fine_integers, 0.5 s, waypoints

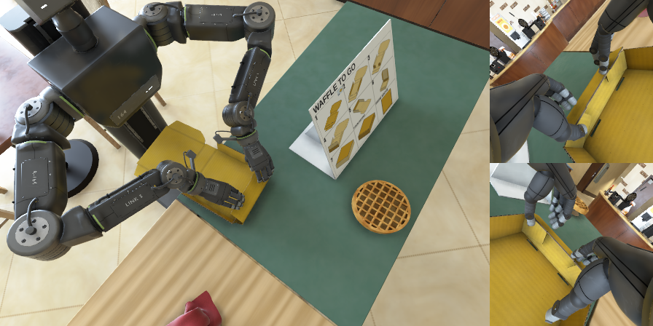R 514 -52 74, 10 12 -99, 92 36 14, 81, tips 13 -11 103, 17 86 105, 3 89 105, -11 90 102, -24 88 86. L 548 53 78, 10 -11 -99, -92 36 -14, 33, tips 13 -16 105, 17 -62 105, 3 -62 105, -11 -62 102, -23 -64 92. Base. Camera 751 -170 826, -31 28 -91, 79 60 -8
51421,-5161,7413,17448,25782,2421,8060,1279,-1078,10298,1712,8621,10513,344,8942,10543,-1065,9021,10245,-2385,8807,8563,54753,5339,7756,-17484,25730,-2382,3301,1296,-1648,10453,1746,-6217,10512,334,-6200,10527,-1060,-6247,10228,-2327,-6440,9186,0,0,0

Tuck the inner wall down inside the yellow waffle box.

51449,-5184,7365,17460,25792,2407,8060,1283,-1090,10295,1767,9004,10391,367,9017,10487,-1069,9062,10164,-2353,8784,8580,54735,5343,7688,-17483,25730,-2379,3300,1279,-1647,10448,1775,-6273,10548,333,-6207,10523,-1063,-6266,10232,-2334,-6455,9186,8,-42,4
